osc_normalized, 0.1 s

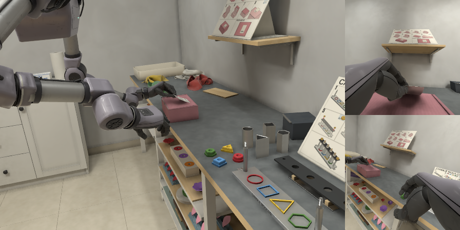R 271 -244 972, 13 51 -85, 87 35 34, 36, tips 15 21 125, 23 72 125, 5 72 125, -13 73 122, -34 73 109. L 469 350 917, 76 -47 -45, -63 -40 -66, 0, tips 15 -40 124, 21 -49 125, 5 -50 125, -11 -46 121, -28 -48 109. Base. Camera 192 -1097 1318, 17 93 -33, 98 -20 -8

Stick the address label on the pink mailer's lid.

[0.000, 0.000, 0.000, 0.000, 0.000, 0.000, 0.25, 0.000, 0.000, 0.000, 0.000, 0.000, 0.000, 0.000, 0.000, 0.000, 0.000, 0.000, 0.000, 0.000, 0.000, 0.000, -0.005, -0.001, -0.012, 0.000, 0.000, 0.000, 1.00, 0.000, 0.000, 0.000, 0.000, 0.000, 0.000, 0.000, 0.000, 0.000, 0.000, 0.000, 0.000, 0.000, 0.000, 0.000, 0.000, 0.000, 0.000]
